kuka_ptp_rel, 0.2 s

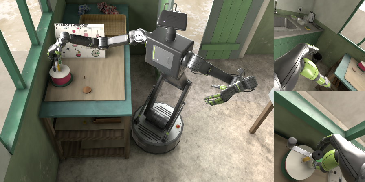R joints 43 55 7 62 20 -84 23, 470 -704 243, 0 0 -100, 56 -83 0, 41, tips 15 19 124, 24 74 125, 6 74 125, -9 39 61, -21 39 56. L joints -46 57 97 111 132 -90 37, 233 414 456, 12 -86 -50, -99 -14 1, 96, tips 15 12 123, 21 -106 124, 4 -106 125, -13 -107 122, -28 -104 102. Torso joints 454. Base. Camera 1261 615 1575, -53 -37 -77, -60 80 3

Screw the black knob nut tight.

R: PTP_REL {A1 0.47, A2 2.53, A3 2.29, A4 -5.43, A5 14.62, A6 3.58, A7 -25.06}
R: GRIP(40.1)
R: SET_thumb({thumb_x -0.1, thumb_y 0.9, thumb_z 0.0})
R: SET_index({index_x -1.0, index_y 0.0, index_z 0.0})
R: SET_ring({ring_x 0.0, ring_y 1.0, ring_z 1.5})
R: SET_little({little_x -0.3, little_y 0.0, little_z 1.2})
